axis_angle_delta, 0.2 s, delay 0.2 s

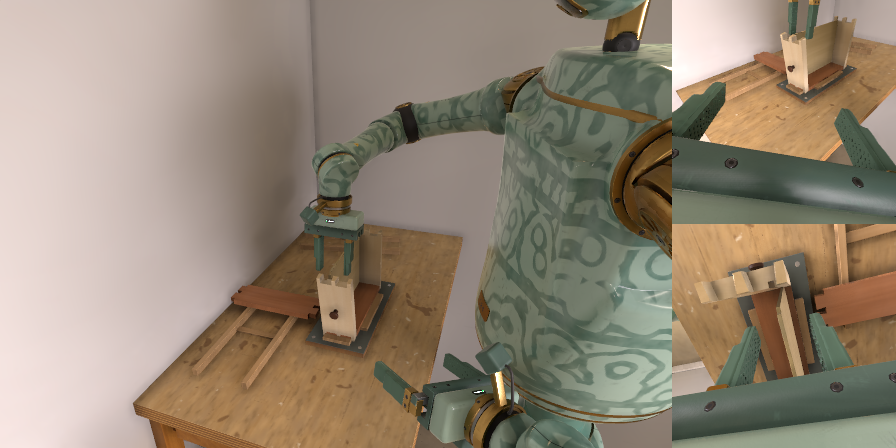R 404 -192 1016, 3 10 -99, 97 -26 0, 50. L 254 120 1043, 54 -82 -18, -83 -49 -26, 110. Base. Camera 315 593 1477, 9 -90 -42, -100 -9 -2

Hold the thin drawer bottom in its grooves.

right position: 0.0 0.0 0.3; rotation: -0.55 0.07 -0.83 0.1
left position: 0.0 0.0 0.0
base: 0.0 0.0 0.0
